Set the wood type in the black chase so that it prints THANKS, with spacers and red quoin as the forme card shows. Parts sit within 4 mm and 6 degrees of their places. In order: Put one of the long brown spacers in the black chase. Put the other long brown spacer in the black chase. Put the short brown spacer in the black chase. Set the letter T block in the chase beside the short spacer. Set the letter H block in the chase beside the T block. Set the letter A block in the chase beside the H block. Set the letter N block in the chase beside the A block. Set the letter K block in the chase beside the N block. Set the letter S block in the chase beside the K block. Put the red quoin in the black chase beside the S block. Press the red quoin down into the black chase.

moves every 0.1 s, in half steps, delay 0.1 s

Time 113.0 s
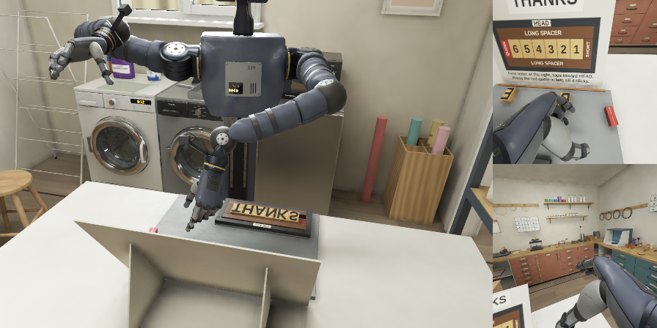C527 R407544460526564428424467444096t515488623i521606624m504606625r487607622l472604602e366537572 L466632442449585512482476595044t515494624i515413625m506456574r490460566l479461559e560560481

L431520484474518524500e476574511
L434522486476516522500e476592520
L449522491481512516500e483586524
L467518491486508513500e489566523
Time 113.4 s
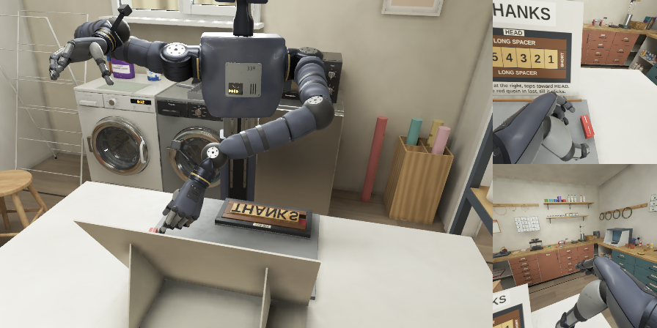C527 R407545460526564428424467444096t515488623i521606624m504606625r487607622l472604602e366538572 L450636439437577505499492600044t515494624i515413625m506456574r490460566l479461559e554574484

L482512494491504508500e494546518
L491506496495502503500e494530511
L498504498497500503500e499516506
Le500506502
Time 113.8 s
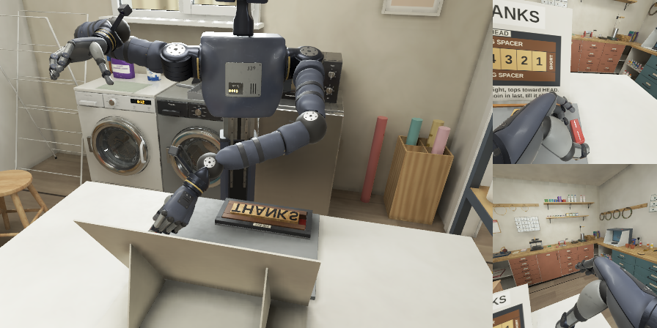C527 R407544460526564428424467444096t515488623i521606624m504606625r487607622l472604602e366538572 L445638438432574503504500600044t515494624i515413625m506456574r490460566l479461559e552584487

hold
hold
L500512500t500494500i500505500e498518509
L500524500e497534515
